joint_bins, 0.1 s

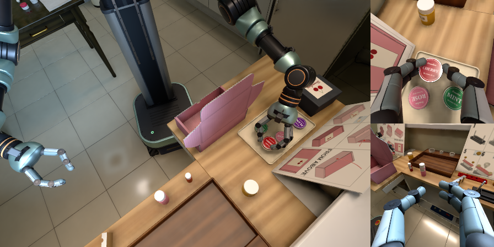R joints 0 39 84 102 -55 12, 552 -317 180, 59 69 -42, 76 -65 2, 26, tips 0 -22 145, 12 21 147, -12 21 147. L joints 25 22 53 56 -64 10, 620 333 53, 42 -44 -79, -81 -58 -10, 37, tips 0 28 145, 12 -19 145, -12 -32 147. Torso joints 726. Base. Camera 830 39 731, -49 5 -87, 29 95 -11

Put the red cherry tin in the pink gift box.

128 128 128 128 128 128 53 128 128 128 128 128 128 128 128 128 127 129 130 128 127 130 44 128 129 129 128 126 129 128 127 129 128 128 128 128
